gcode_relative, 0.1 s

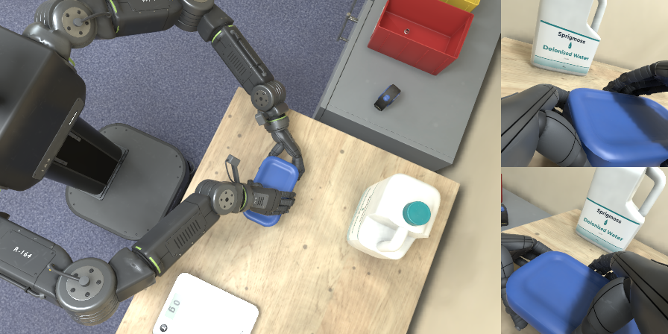R 586 114 58, 1 35 -93, 99 12 6, 81, tips 16 -14 101, 18 97 100, 3 94 103, -11 92 101, -24 92 83. L 590 164 31, 4 -87 -49, -100 -5 0, 75, tips 13 8 104, 18 -80 105, 3 -78 106, -10 -72 102, -22 -71 93. Camera 594 -37 1042, -8 18 -98, 91 42 1

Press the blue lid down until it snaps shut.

T1 G91 G1 X-0.3 Y-0.3 Z0.5
T1 M100 (thumb) -0.4 1.0 0.8
T1 M100 (middle) 0.0 -1.3 -0.1
T1 M100 (ring) 0.0 -0.7 1.6
T2 G91 G1 X0.3 Y1.1 Z0.1 A0.0 B0.0 C0.0 S73.9
T2 M100 (thumb) 0.1 -1.8 -0.1
T2 M100 (index) 0.1 1.1 -0.3
T2 M100 (middle) -0.1 1.4 -0.1
T2 M100 (ring) 0.0 1.0 0.0
